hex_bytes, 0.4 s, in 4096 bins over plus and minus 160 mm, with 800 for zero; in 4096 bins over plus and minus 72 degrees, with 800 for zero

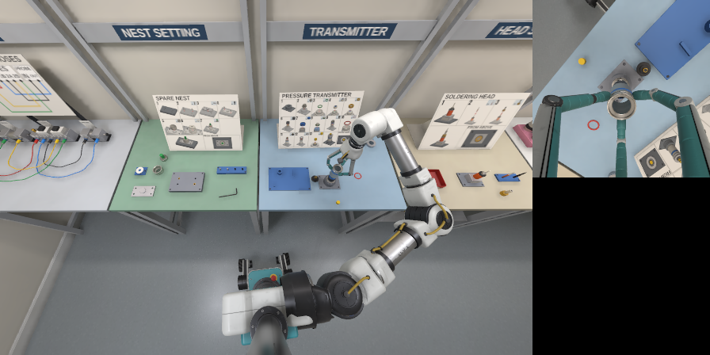R 327 773 428, -1 100 1, -26 -1 97, 39, tips 0 -26 198, 23 14 199, -22 13 199. Base. Camera 1776, 0 90 45, 100 1 0

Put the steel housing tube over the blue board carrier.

806802889800800800DCD8007FF80C7EA80E7FA800800800800800800
